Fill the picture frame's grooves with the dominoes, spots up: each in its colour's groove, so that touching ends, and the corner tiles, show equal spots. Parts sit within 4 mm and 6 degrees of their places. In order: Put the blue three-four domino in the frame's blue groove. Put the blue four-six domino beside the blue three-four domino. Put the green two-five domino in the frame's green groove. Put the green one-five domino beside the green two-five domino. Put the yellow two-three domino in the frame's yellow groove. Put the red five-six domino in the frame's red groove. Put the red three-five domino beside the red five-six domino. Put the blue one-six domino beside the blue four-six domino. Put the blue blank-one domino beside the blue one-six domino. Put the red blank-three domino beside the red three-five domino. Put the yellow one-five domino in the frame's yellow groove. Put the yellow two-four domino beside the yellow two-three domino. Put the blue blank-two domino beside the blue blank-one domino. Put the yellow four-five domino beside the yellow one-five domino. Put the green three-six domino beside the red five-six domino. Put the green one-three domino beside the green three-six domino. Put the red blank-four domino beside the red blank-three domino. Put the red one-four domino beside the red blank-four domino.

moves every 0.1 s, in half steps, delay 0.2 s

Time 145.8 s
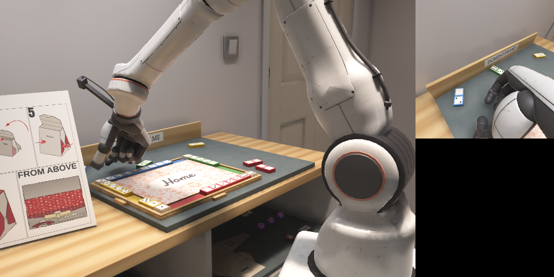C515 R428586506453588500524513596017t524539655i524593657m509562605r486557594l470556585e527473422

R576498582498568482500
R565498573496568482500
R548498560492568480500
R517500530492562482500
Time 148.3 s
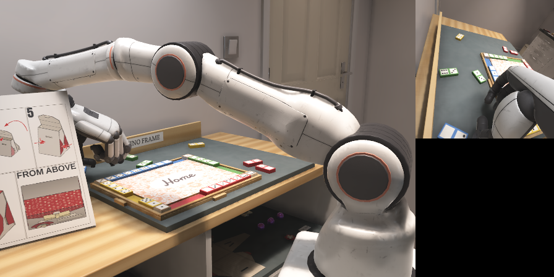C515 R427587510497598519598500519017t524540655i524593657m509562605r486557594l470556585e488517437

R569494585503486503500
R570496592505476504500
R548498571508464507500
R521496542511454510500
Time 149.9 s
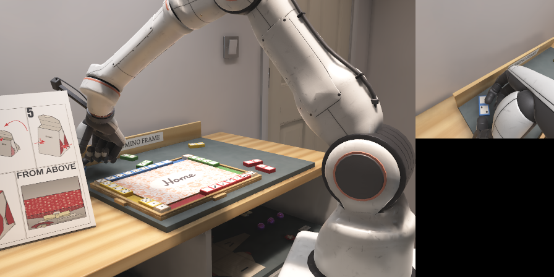C515 R409588510453588496517514598017t524540655i524593657m509562605r486557594l470556585e515481428

hold
hold
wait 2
R503502499502500501500
R502504501
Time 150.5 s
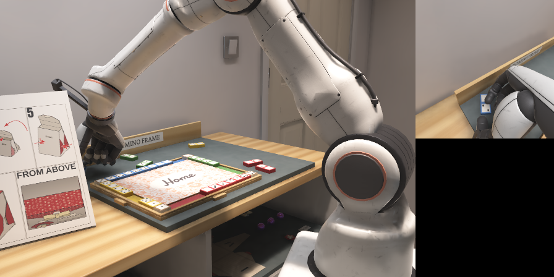C515 R409589509452588495516515598017t524540655i524593657m509562605r486557594l470556585e515481429

R502506501503500499500
R502508501
R501508498
R503506499
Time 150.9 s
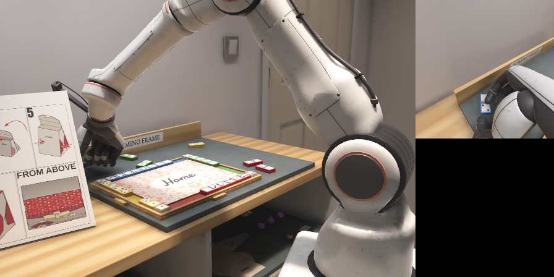C515 R409590510453588496516513598017t524540655i524593656m509562605r486557594l470556585e515482429

R508506496
R515506493i500501501
R528506487
R539506482i499502501
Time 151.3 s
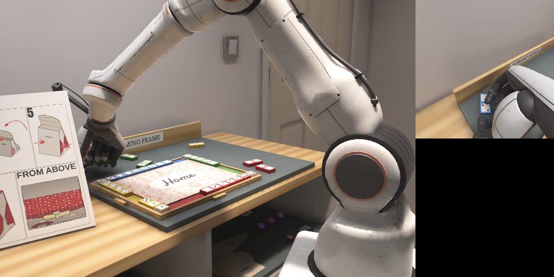C515 R410590510452588497516512598016t524540655i525592656m509562605r486557594l470556585e515482429

R544504480
R546500481
R545498483
R540498483i500499500
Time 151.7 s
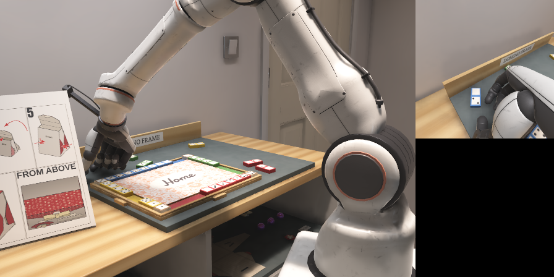C515 R418591506452588496516513598017t524540655i524594657m509562605r486557594l470556585e519478426

R530498488
R518498492
R510498495
R505492498
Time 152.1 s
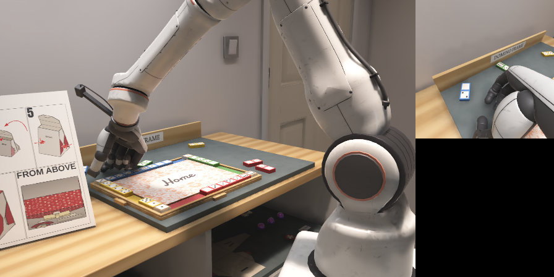C515 R425591503452588496516513598017t524539655i524594657m509562605r486557594l470556585e525474423

R503486499499500502500
R503482503499502502500
R514478514500512500500
R529476526501522496500
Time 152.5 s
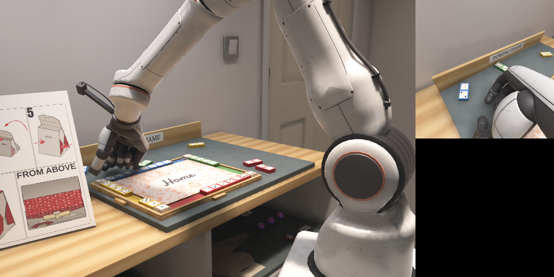C515 R426589503452588496516513598017t524539655i524594657m509562605r486557594l470556585e526474422

R547480545502536490500
R562490563501550485500
R573496578498562482500
R576496582496568482500
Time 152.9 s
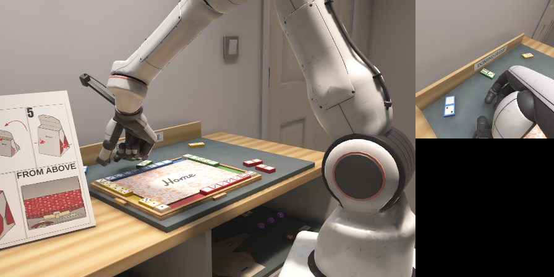C515 R434585511457590507537511592017t524539655i524593657m509562605r486557594l470556585e527473422

R568498576494572481500
R548500560492570480500
R516500527492562482500
R483500494492554486500
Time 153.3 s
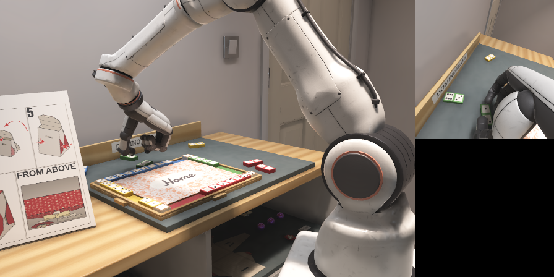C515 R450584529476595520579507561017t524540655i524594657m509562605r486557594l470556585e519480431

R450500458493544489500
R423502431494534493500
R413504419495522496500
R416506422497512497500
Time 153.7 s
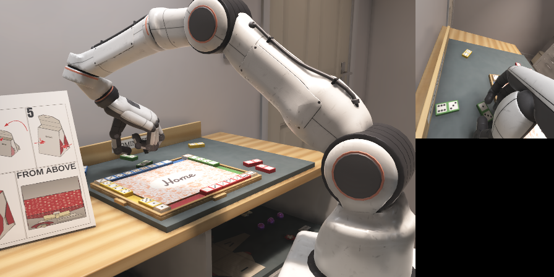C515 R445584525493598521596501527017t524540655i524594657m509562605r486557594l470556585e504497440

R432514436
R453520455
R476520474499500502500
R490516488
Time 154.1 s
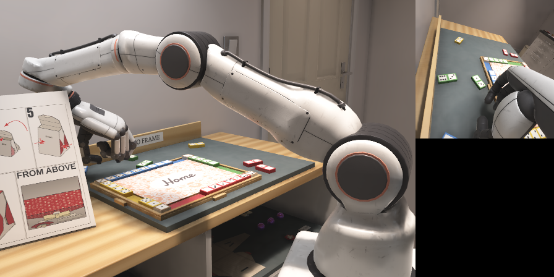C515 R429586510497598520598499519017t524540655i524593657m509562605r486557594l470556585e491513438

hold
hold
R501504498498500499500
hold
